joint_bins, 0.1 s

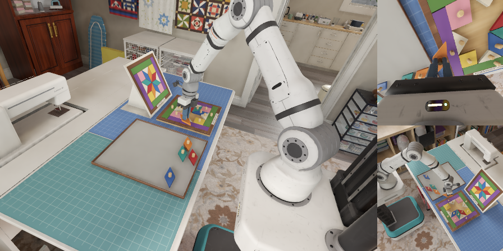R joints 39 45 103 0 32 -22, 481 -339 86, 0 0 -100, -30 -95 0, 11. Torso joints 530. Base. Camera 270 488 662, 18 -78 -59, -94 -31 12

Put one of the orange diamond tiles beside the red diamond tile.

132 136 111 129 138 116 1 128 128 128 128
